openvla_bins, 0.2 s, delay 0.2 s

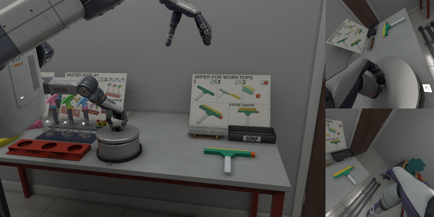R 76 -206 821, 4 95 33, 100 -5 4, 96, tips 15 -12 123, 21 106 124, 4 106 125, -13 107 122, -28 104 102. L -203 86 1190, 3 95 32, -97 11 -23, 15, tips 15 -31 124, 24 -61 125, 6 -62 125, -10 -42 56, -22 -42 51. Base. Camera 583, -4 -94 -33

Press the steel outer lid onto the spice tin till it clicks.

128 128 128 128 128 128 255 128 128 128 128 128 128 128 128 128 128 128 128 128 128 128 128 132 130 129 128 127 2 128 128 128 128 128 128 128 128 128 128 128 128 128 128 128 128 128 128
